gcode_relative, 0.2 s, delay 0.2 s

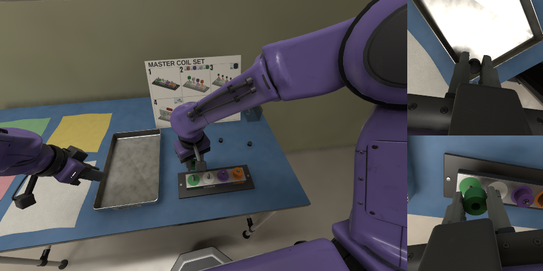R 412 -43 115, 1 0 -100, 27 -96 0, 32. L 415 246 154, 22 -22 -95, -71 -71 0, 18. Base. Head -12 50. Camera 125 -16 603, 63 -13 -77, -21 -98 0

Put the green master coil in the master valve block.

T1 G91 G1 X-0.5 Y0.7 Z-9.8 A0.0 B0.0 C0.9 S0.0
T2 G91 G1 X0.0 Y0.0 Z0.0 A0.0 B0.0 C0.0 S0.0
